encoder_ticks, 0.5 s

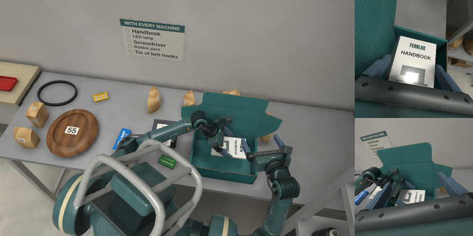R joints 25 30 24 137 -118 90 1, 445 -279 1144, 87 41 -27, 43 -90 1, 110. L joints 63 -4 -56 70 -114 69 -22, 514 -188 951, 11 -68 -72, -99 -17 1, 104. Torso joints 369. Base. Camera -124 -139 1964, 56 17 -81, 30 -95 2
2334,2395,2320,3610,703,3073,2055,110,2762,2001,1411,2846,755,2836,1800,104,369,0,0,2048

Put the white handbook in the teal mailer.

2334,2395,2320,3611,703,3073,2055,110,2675,1995,1377,2796,730,2753,1722,99,369,0,0,2048
